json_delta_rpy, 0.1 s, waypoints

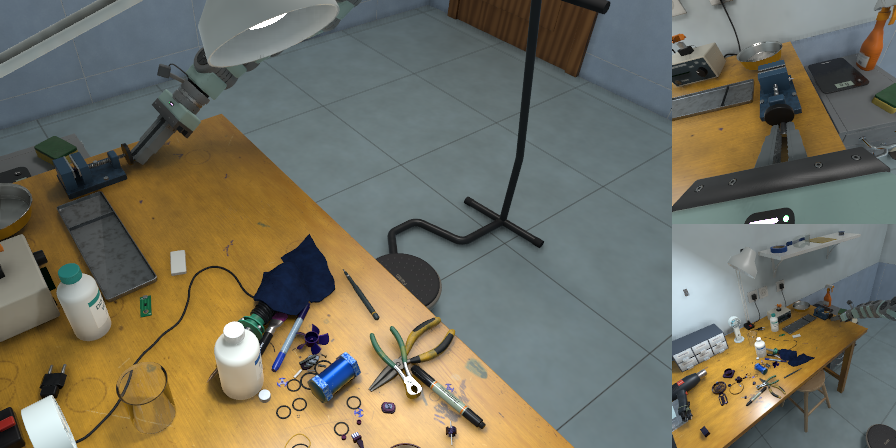R 524 36 19, 82 2 -58, 3 -100 0, 12. Base. Camera 754 1118 749, -42 -61 -67, -83 56 1

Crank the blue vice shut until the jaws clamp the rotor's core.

{"arm": {"position": {"x": -3.3, "y": 2.0, "z": 53.1}, "rotation": {"roll": -2.4, "pitch": 1.4, "yaw": 2.4}, "grip": 0.16}, "base": {"forward": -0.1, "left": -0.1, "turn_left": 0.0}}
